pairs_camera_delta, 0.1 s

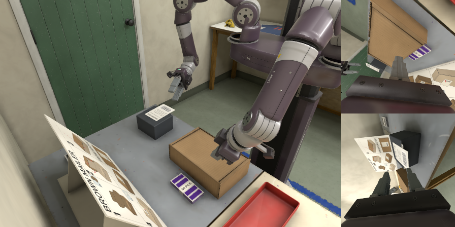R 14 -87 1033, -40 79 -47, 28 59 75, 46. L 141 126 697, -27 46 85, -49 69 -53, 0. Base. Camera 643, -3 -82 -57

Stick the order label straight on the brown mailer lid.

R: position x=-3 y=+10 z=+2 | L: position x=+0 y=+0 z=+0 | base forward=+0 left=+0 turn_left=+0.0
